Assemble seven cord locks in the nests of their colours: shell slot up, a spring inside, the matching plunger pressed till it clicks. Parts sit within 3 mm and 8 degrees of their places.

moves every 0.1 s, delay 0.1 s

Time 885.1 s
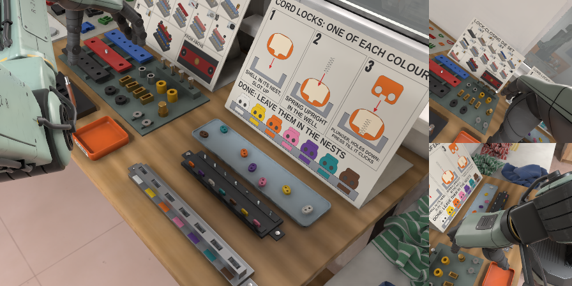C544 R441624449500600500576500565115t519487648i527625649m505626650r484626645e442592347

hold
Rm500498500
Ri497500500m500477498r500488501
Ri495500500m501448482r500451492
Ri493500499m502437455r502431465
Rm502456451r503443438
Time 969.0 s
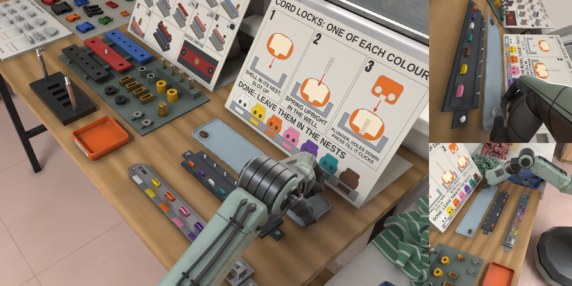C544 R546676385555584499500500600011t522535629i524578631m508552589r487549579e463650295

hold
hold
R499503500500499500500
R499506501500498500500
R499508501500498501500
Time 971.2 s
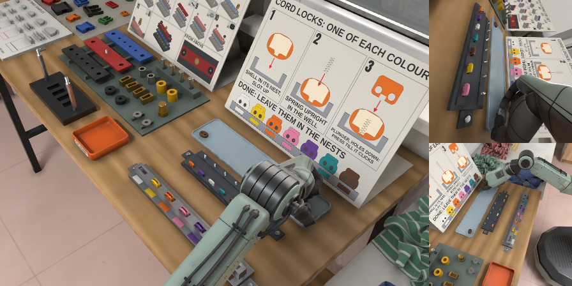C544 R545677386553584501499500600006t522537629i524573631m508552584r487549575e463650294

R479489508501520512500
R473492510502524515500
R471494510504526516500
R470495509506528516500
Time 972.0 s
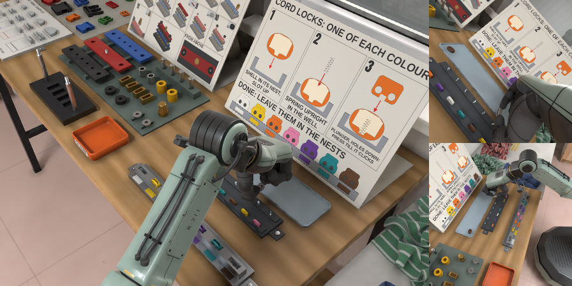C544 R520672392508599494566499575006t522537629i524573631m508552584r487549575e459648302

R469497506513528511500
R468498506514527510500
R469498505515526508500
R469498505515526506500
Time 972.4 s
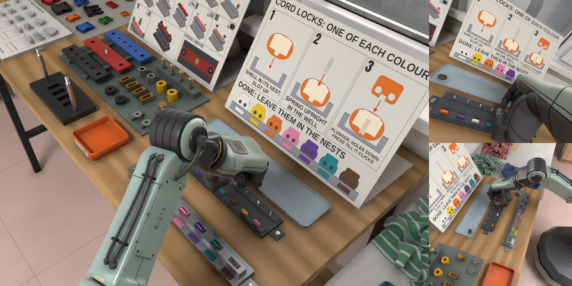C544 R506670396494599515591500541006t522537629i524573631m508552584r487549575e452650300

R469498505516525504500
R469498505516525503500
R469499504515524502500
R469498505515524500500
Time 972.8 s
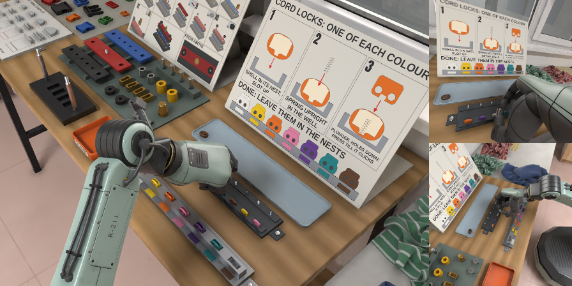C544 R492669399499591540600499503006t522537629i524573631m508552584r487549575e444653295

R469499506515524499500
R469499507515524497500
R468500506514524496500
R467500507514524495500
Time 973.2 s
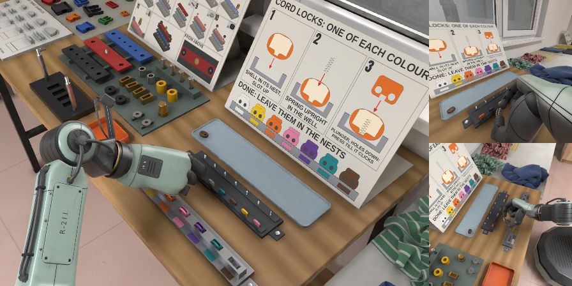C544 R480668402520580557594499467006t522537629i524573631m508552584r487549575e437654295

R467500508513524493500
R469500509512523492500
R471500509511522492500
R475503507509519493500
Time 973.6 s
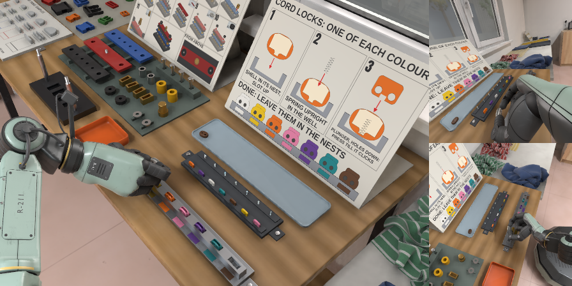C544 R467667405550564559577500436006t522537629i524573631m508552584r487549575e429650304

R483510505505513495500
R491514502502507497500
R497509500
R500502500500500501500
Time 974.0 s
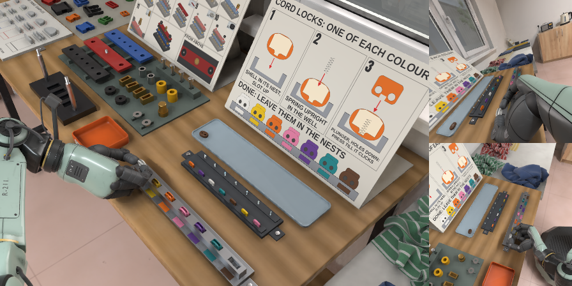C544 R461671407564555554565499424006t522537629i524573631m508552584r487549575e423645314

hold
hold
R500503501
R500505501
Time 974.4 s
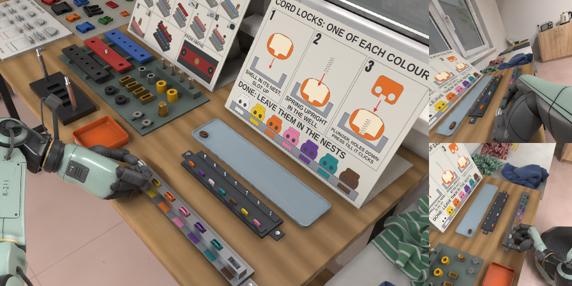C544 R461671407563555554565500424006t522537629i524573631m508552584r487549575e423645314

R500505500
R500505500
R500504501
R501502501
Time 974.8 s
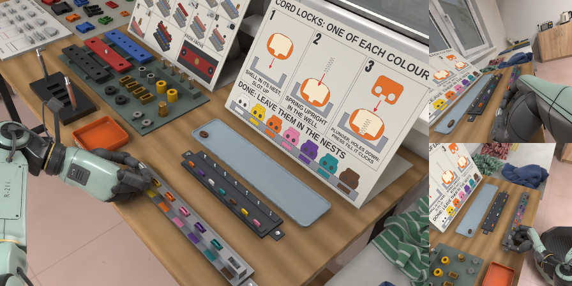C544 R461673407563555554565500424006t522537629i524573631m508552584r487549575e423645314

R500501500
hold
R499501499
hold
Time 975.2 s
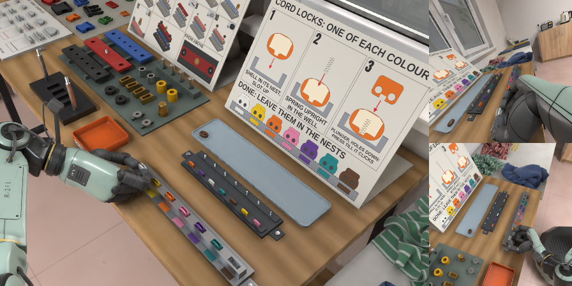C544 R461674407563555554565500424006t522537629i524573631m508552584r487549575e423644315

hold
R501500500
hold
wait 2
Rt500501500
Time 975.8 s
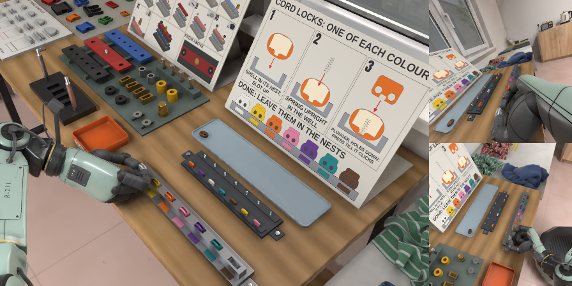C544 R461674407563556554565500424006t523538629i524573631m508552584r487549575e423645314

Rt501500500i500499500
Rt500499500i500501500
hold
Rt500498500i500502500
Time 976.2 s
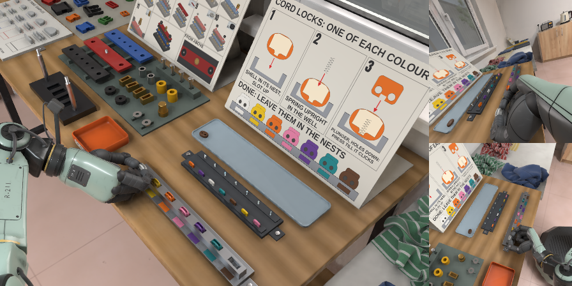C544 R461674407563556554565500424006t523537629i524573631m508552584r487549575e423645314

Ri500502500
Rt500498500
hold
Ri500501500m500500501r500500501
R500500500t500501500i500502500m500500503r500500503
Rm500500504r500500503
